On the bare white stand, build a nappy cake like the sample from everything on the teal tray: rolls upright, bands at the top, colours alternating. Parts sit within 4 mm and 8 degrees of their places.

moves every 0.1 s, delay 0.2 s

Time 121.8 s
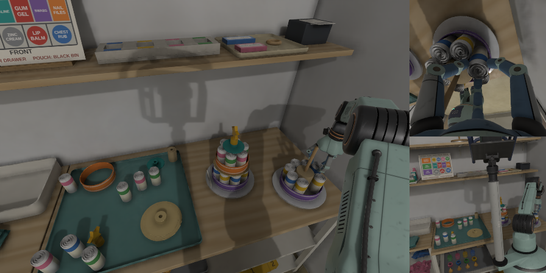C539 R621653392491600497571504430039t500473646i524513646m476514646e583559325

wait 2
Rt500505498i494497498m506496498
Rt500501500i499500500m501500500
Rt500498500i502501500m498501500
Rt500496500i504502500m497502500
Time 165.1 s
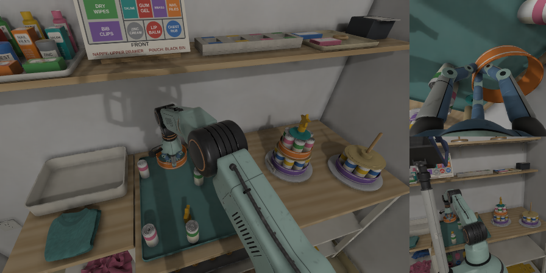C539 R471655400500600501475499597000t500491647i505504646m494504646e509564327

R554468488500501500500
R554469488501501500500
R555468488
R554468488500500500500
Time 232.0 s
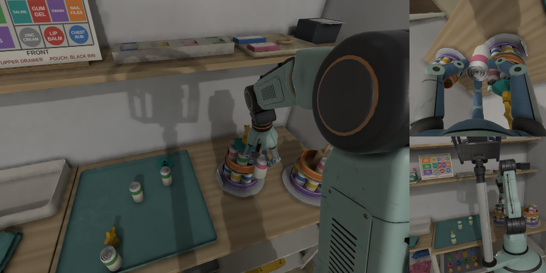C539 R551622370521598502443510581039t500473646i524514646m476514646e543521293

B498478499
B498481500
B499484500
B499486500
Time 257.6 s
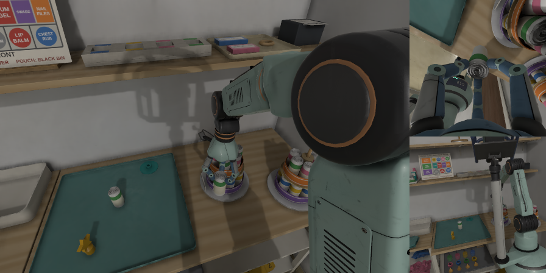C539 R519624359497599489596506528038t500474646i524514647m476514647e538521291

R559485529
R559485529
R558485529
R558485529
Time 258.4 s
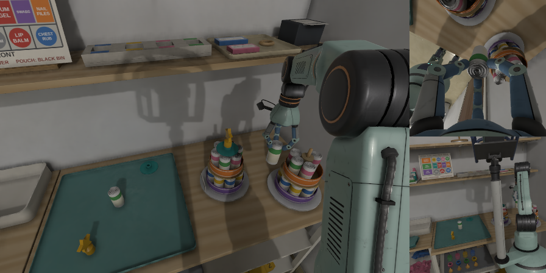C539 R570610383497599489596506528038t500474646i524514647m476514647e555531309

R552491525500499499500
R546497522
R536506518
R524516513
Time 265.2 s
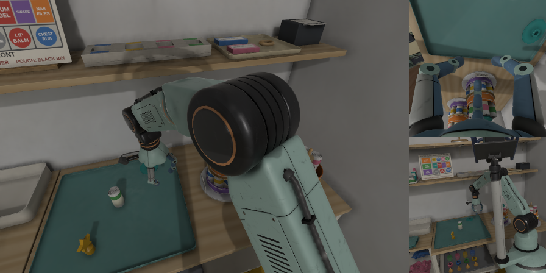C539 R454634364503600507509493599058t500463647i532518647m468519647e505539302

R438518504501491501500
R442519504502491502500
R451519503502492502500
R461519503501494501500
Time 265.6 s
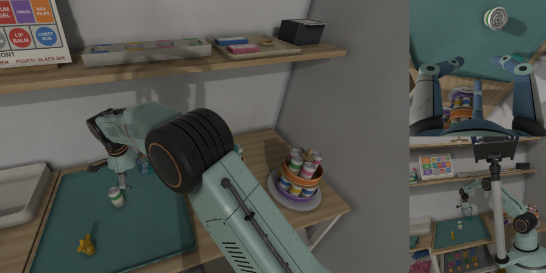C539 R427642366501600508495492600058t500463647i532518647m468519647e488557307

R472517503501496501500
R483513502500497501500
R492509501
R498506500
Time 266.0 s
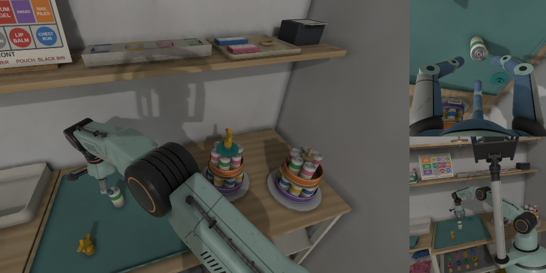C539 R412650367499600510487490599058t500463647i532518647m468519647e479573308

hold
R500500500
hold
hold
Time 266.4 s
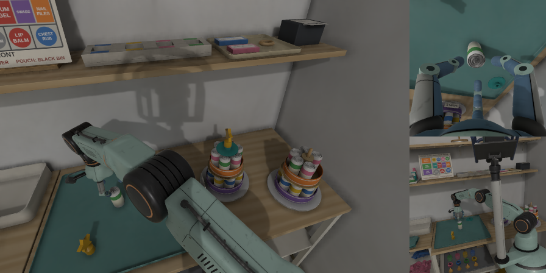C539 R410652367498600509486490599058t500463647i532518647m468519647e479574308

hold
R500504500501500500500
R500509500
R500516500
R500520500
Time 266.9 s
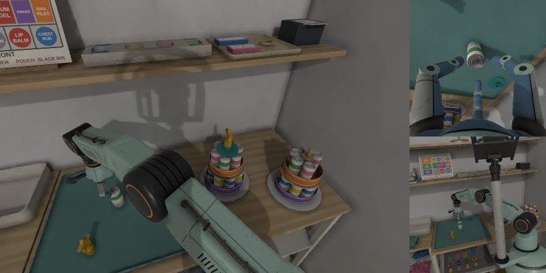C539 R410653367498599510486490598058t500463647i532518647m468519647e479574308

R500517500
R501511500
hold
R500502500
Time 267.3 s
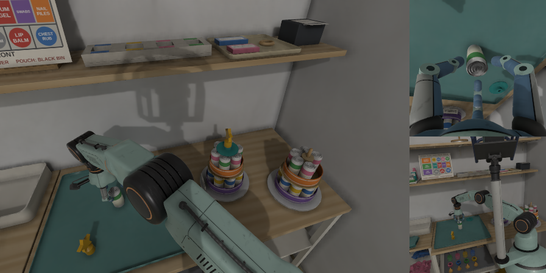C539 R411660367498599510486490598058t500463647i532518647m468519647e478577309

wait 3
Rt500505500i495498500m505497500
hold
Rt500505500i495497500
Rt500505500i496497500m505497500
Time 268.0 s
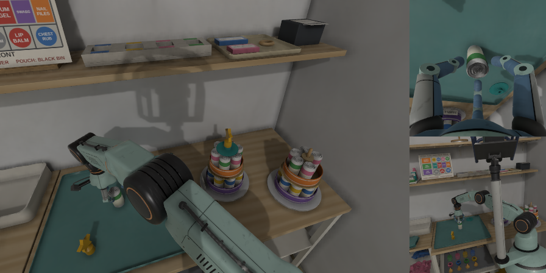C539 R411661367498599510486490598053t500466647i530518647m470517647e478577309

Rt500505500i496497500
Rt500505500i496497500m505497500
Rt500502500i495497500m505497500
Rt500503499i496498499m504497499
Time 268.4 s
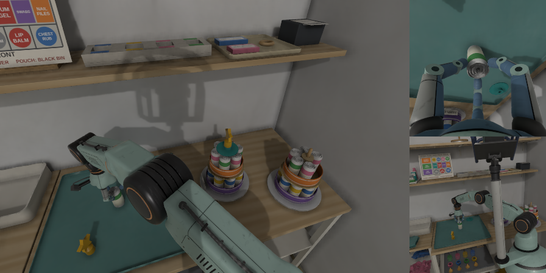C539 R411661367498599510486490598041t500472647i525514647m475515647e478577309

Rt500507497i492495496m508495496
Rt500511496i487493494m513493494
R500498500
R501494500
R505489499500499500500
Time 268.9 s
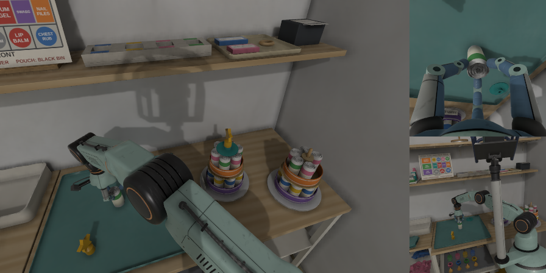C539 R411661367498599510486490598038t500473646i524513646m476513647e478577309

R513486498
R525483497500498500500
R536481497500497500500
R548481496500496500500
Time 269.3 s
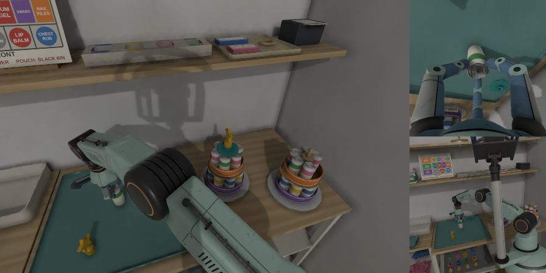C539 R415656366498599510485489598038t500473646i524514646m477513647e483567308

R558485494500495499500
R563487494500495499500
R565488493499495499500
R566489493499494499500
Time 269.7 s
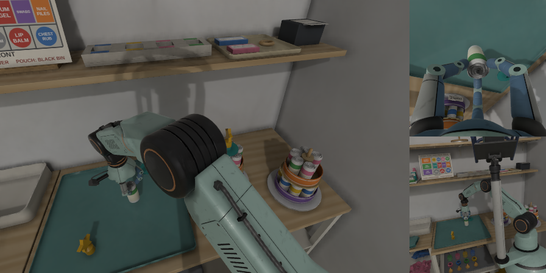C539 R436649364497599511478489597038t500473646i524514646m477513647e498545305

R566489493500494499500
R566489493500495499500
R566489493499495499500
R565489494499495499500
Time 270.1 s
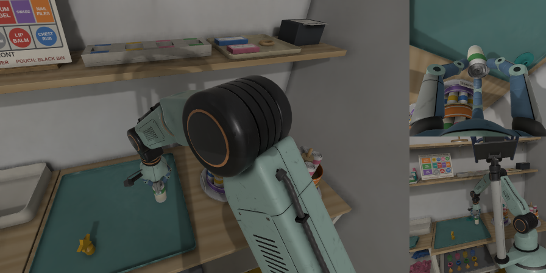C539 R465644361496599511470488595038t500473646i524514646m477514647e515530298

R565488494499495499500
R566488494500494499500
R567489494500494499500
R567489494499495499500
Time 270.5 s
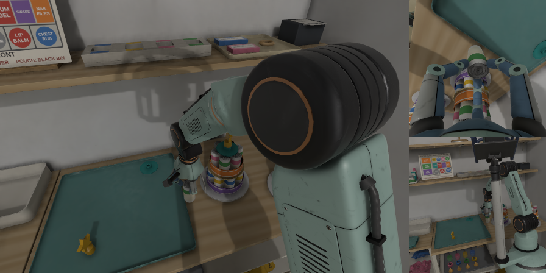C539 R493639357495599510463489592038t500473646i524514646m477514647e530521290

R565489494499495499500
R566488494500495499500
R566488494500495499500
R567489494499494499500
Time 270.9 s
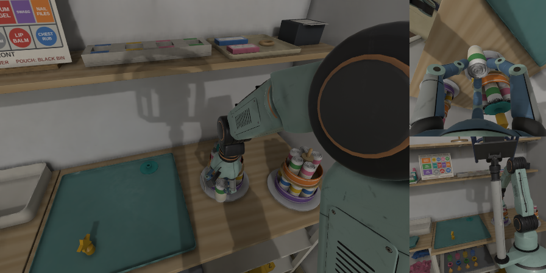C539 R522634354494599510455488589038t500473646i524514646m477513647e540516281

R567489494499494499500
R567488494500495498500
R567488494500495498500
R567488494499494499500
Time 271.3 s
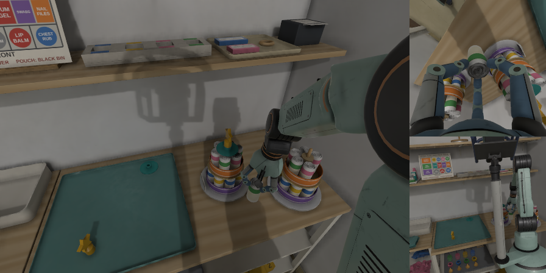C539 R550629351493599509448488585038t500473646i524514646m477513647e545515276

R566489494499494499500
R567489494499495499500
R568489494499495499500
R564490499500495499500
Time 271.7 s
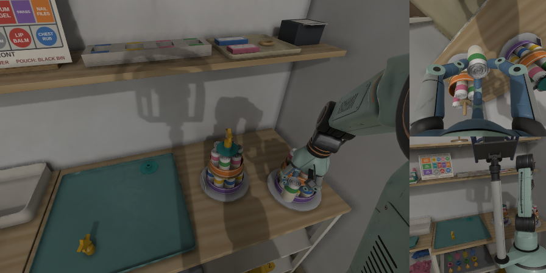C539 R579624348492599509441488580038t500473646i524514646m477513647e551515278

R556491506500494499500
R545492518499494499500
R533494531499495499500
R520498541500495499500
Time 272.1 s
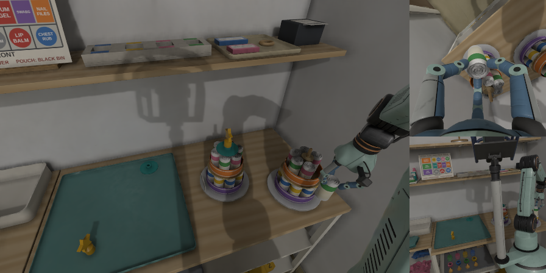C539 R604619348492599508434488575038t500473646i524514646m477513647e561519286

R508502547501495499500
R501505545501496500500
R499507537500497500500
R499507524
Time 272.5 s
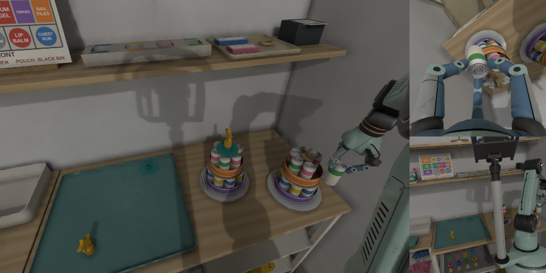C539 R611619366492599507429489569038t500473646i524514646m477514647e569527299

R499505512
R499503504
R500502501501500500500
hold
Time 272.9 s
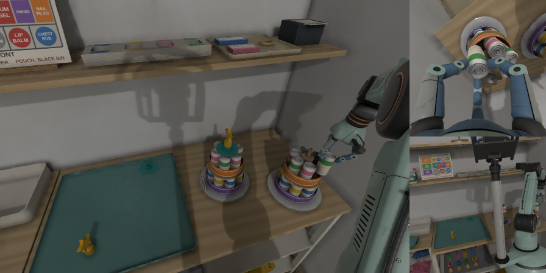C539 R611621375492599506427489568038t500473646i524514646m477513647e570530304

hold
hold
hold
R498501501
R497502503
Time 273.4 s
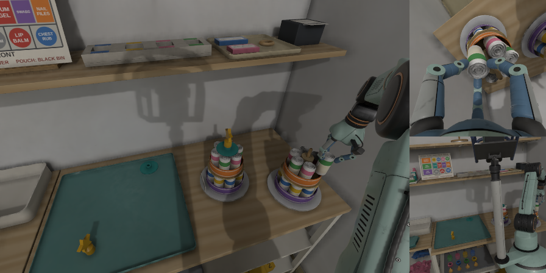C539 R611622375491599507427489568038t500473646i524514646m477513647e570530304

R496504505
R495505506499500499500
R496506504
R498508502
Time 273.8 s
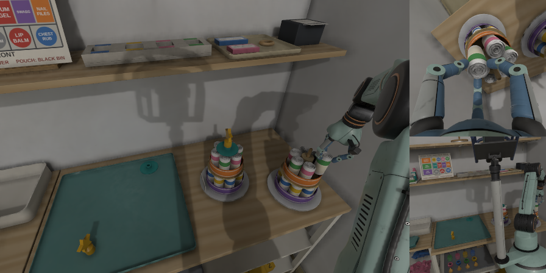C539 R610623377492599506427490568038t500473646i524514646m477513647e570531305

R499511500
R500512500
R500510500
R500507500
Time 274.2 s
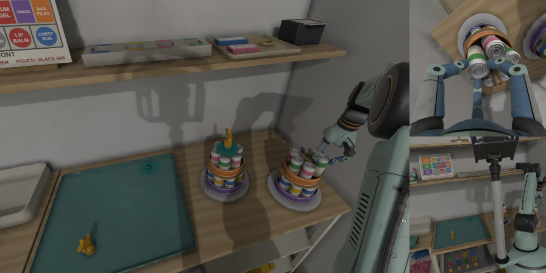C539 R609628377492600506427490568038t500473646i524514646m477513647e570532306

hold
R501501500
hold
R500500500
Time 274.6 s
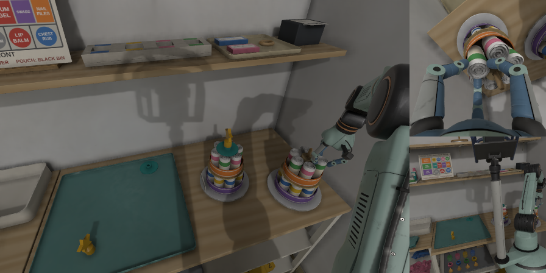C539 R609630377492600506427490568038t500473646i524514646m477513647e571533307

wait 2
Rt500507497i491494496m510496496
Rt500502499i497498499m503498499
Rt500499500i501501500m499500500
Rt500497500i502502500m497501500
Rt500495500i504503500m496502500
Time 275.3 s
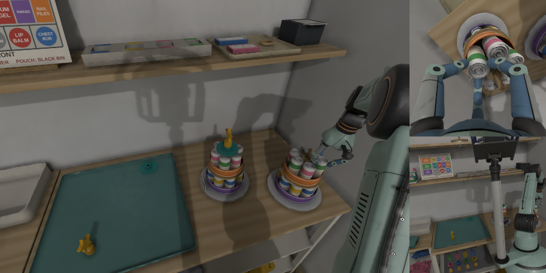C539 R609630377492600506427490568040t500472646i525514646m476514647e571533307

Rt500491500i507505500m492505500
Rt500493500i506503500m494504500
Ri503502500
hold
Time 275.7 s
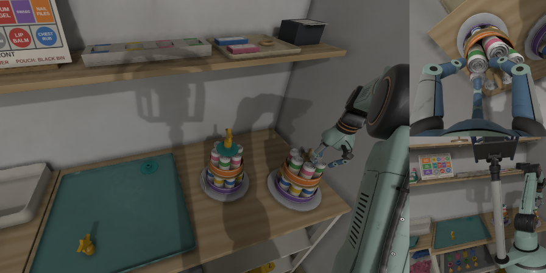C539 R609630377492600506427490568054t500465647i530518647m470517647e571533307

R500496500
R500491500
R497484500500499500500
R493478499
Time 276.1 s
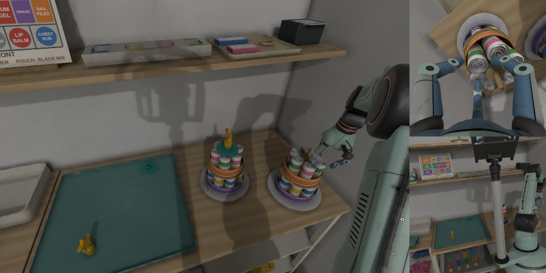C539 R609628377492600506427490568058t500463646i532519647m468519647e570532306

R484475497500498500500
R474475494501496499500
R461479492501495499500
R451483490501493499500
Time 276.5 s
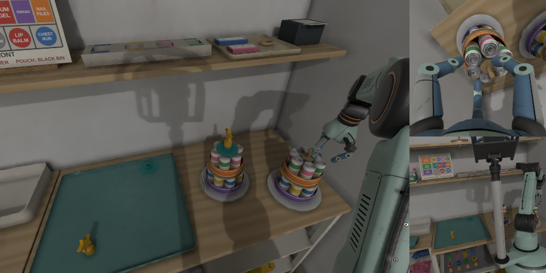C539 R604619377493600506426490566058t500463646i532519647m468519647e565527301

R443487489501492498500
R438491487501492498500
R436493488502491499500
R436495490502490499500
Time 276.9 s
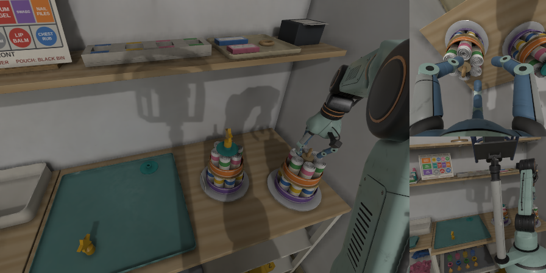C539 R582612372495600508419491558058t500463646i532519647m468519647e553520290

R437499493502488498500
R437503497503486498500
R438508502504484498500
R438513506504481498500
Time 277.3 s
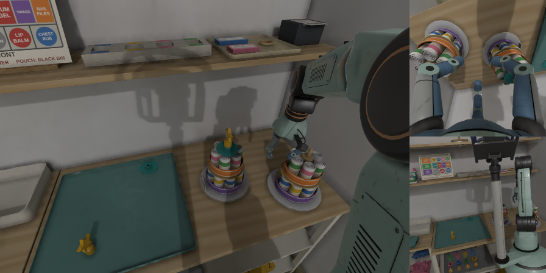C539 R555611369497599511410493544058t500463646i532519647m468519647e545516282

R438516509505480498500
R437518511506479498500
R438518511506479499500
R438518511506479499500
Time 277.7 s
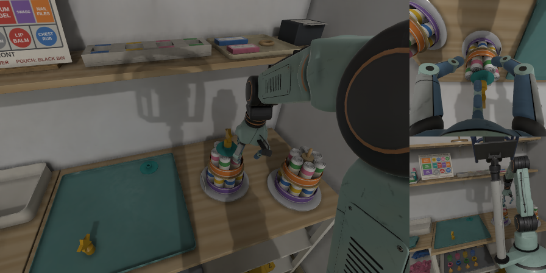C539 R528617371498599517401495516058t500463646i532519647m468519647e539518284

R439518512507479500500
R440520513507480501500
R441521515506482501500
R443523518505483501500
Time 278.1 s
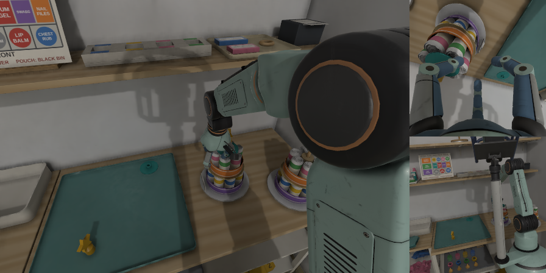C539 R501625377493597524401497485058t500463646i532519647m468519647e531522292

R445525521504486501500
R447526524504488501500
R448528528504490501500
R450529530503492502500
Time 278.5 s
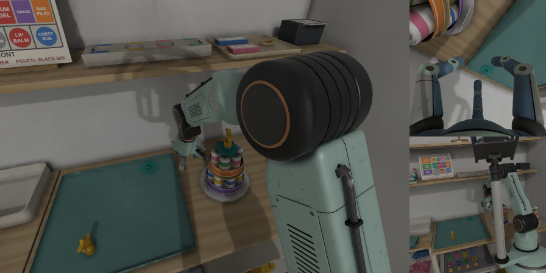C539 R476634385487595528407499462058t500463646i532519647m468519647e519532304

R451530530503492502500
R451530531503492501500
R451530531503492501500
R453530529503492502500
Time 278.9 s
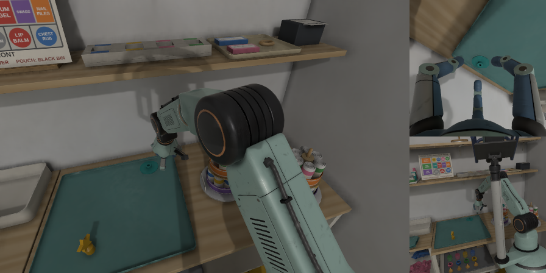C539 R454646397482594530413499450058t500463646i532519647m468519647e506550316

R458530526503494502500
R465529523503495502500
R474525518502496501500
R483521514501497501500
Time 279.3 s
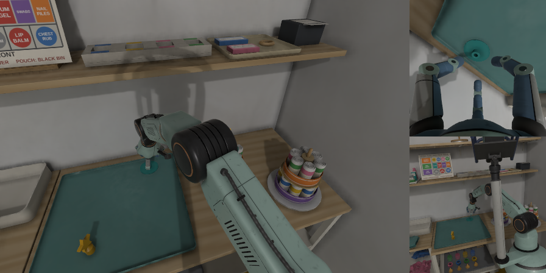C539 R434659408478592531419500441058t500463646i532519647m468519647e496574324

R491515508501498501500
R497510504
hold
hold
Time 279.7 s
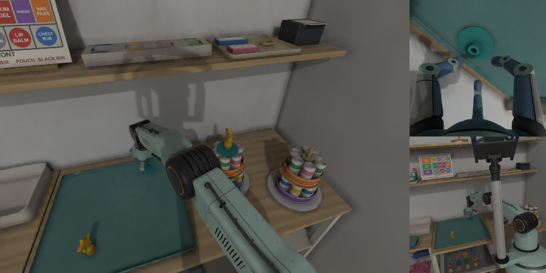C539 R427666413476592531422500438058t500463646i532519647m468519647e493587326

hold
hold
hold
hold
Rt500492500i497498500m504498500
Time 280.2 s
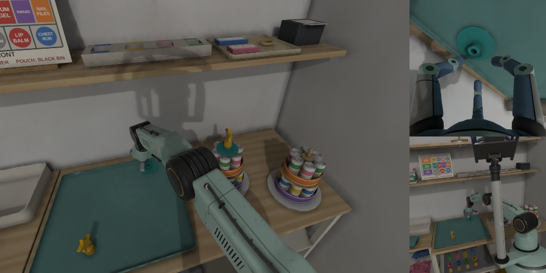C539 R427667413475592531422500438058t500463646i532519647m468519647e493587326

Ri497498501m503498501
Rt500492500
Ri497498501m503498501
hold
Ri497498501m503498501
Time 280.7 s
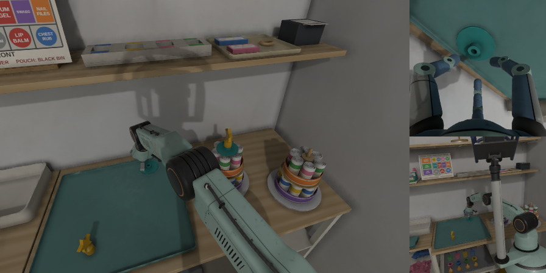C539 R427667413475592531422500438059t500454646i529517648m471517648e493587326

Ri497498501m503498501
hold
Ri497498501m503498501
Ri497498501m503498501
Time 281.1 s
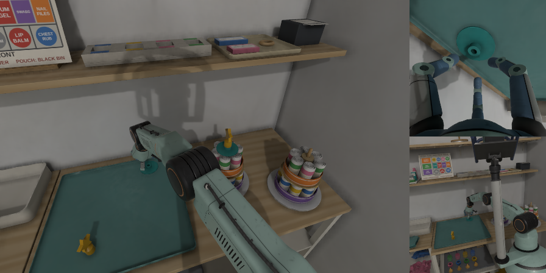C539 R427667413475592531422500438054t500453646i525515649m474515649e493587326

hold
Ri497498500m503498500
R500501500i496498500m504498500
R500505500i496498500m504498500
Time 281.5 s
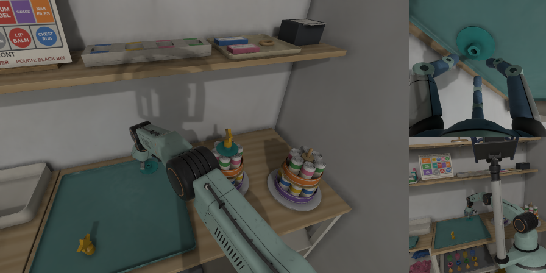C539 R427667413475592531422500438050t500453646i522513650m477513650e493587326

R500510500i496498499m504498499
R500516500501500501500i495497499m505497499
R500520500i495497499m505497499
R501518500i496498499m505497499
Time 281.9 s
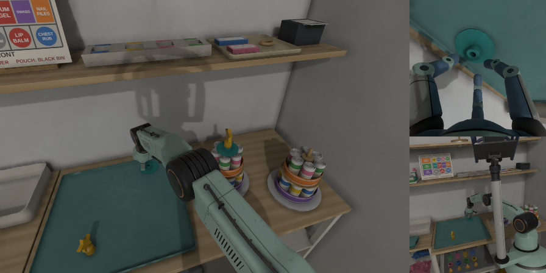C539 R427671413475592532422500438043t500453646i518510649m482510649e493589327

R500512500i495497499m505497499
R500505500i495497498m505497498
Rm505497498
Ri496498499m503498499
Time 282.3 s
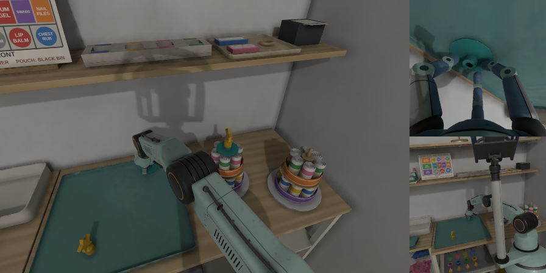C539 R427677413475591532422500438033t500453646i512507648m488507648e492592327

hold
Ri499499500
hold
hold
Rt500505500i495497500m505497500
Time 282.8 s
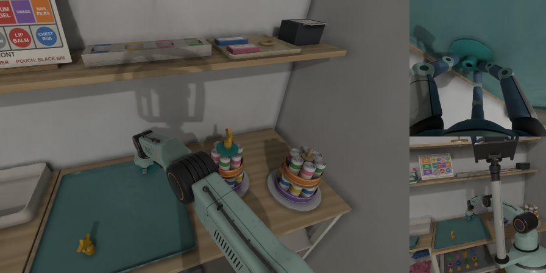C539 R427677413475591532422500438029t500453646i509505647m491505647e492592327

hold
Rt500505500
Rt500505500
Rt500505500
Rt500505500
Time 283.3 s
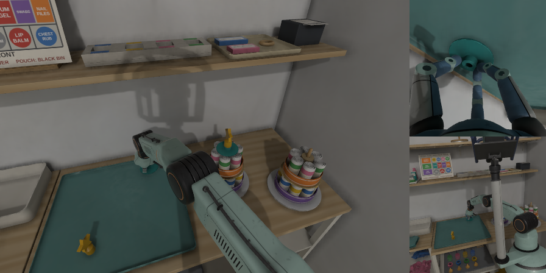C539 R427677413475591532422500438021t500459647i507502648m493503648e492592327

Rt500505500
Rt500501500i496499498m504499498
Rt500504499i491496495m509496495
Rt500508497i486493491m514493491
